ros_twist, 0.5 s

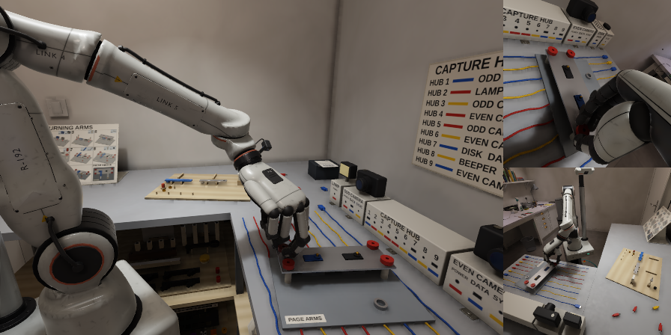R 390 -228 62, 2 -3 -100, -1 -100 3, 14, tips 22 47 176, 34 81 178, 8 83 177, -14 58 83, -31 58 75. Base. Camera -17 -500 380, 71 65 -27, 67 -74 0

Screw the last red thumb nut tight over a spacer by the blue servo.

twist: {linear: {x: 0.000, y: 0.000, z: 0.001}, angular: {x: 0.02, y: -0.02, z: -0.77}}
gripper: {position: 0.001}
thumb: {thumb_x: 0.000, thumb_y: 0.000, thumb_z: 0.000}
index: {index_x: 0.000, index_y: 0.000, index_z: 0.000}
middle: {middle_x: 0.000, middle_y: 0.000, middle_z: 0.000}
ring: {ring_x: 0.000, ring_y: 0.004, ring_z: -0.005}
little: {little_x: -0.001, little_y: 0.001, little_z: -0.005}
cmd_vel: {linear: {x: 0.000, y: 0.000}, angular: {z: 0.000}}
